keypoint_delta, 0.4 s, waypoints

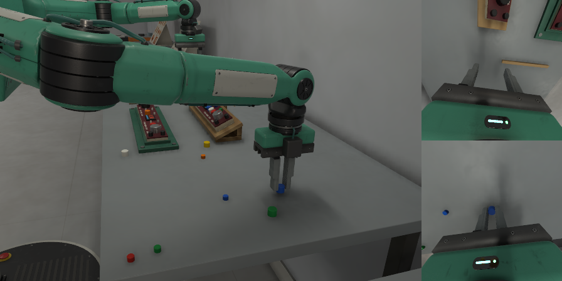R 147 353 642, 0 100 0, 96 0 27, 17. L -80 235 1370, 0 100 1, -98 0 -21, 60. Base. Camera 1179, 0 37 93, 100 0 0

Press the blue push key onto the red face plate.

R467450537509501503491501498 L500500500 B500500500
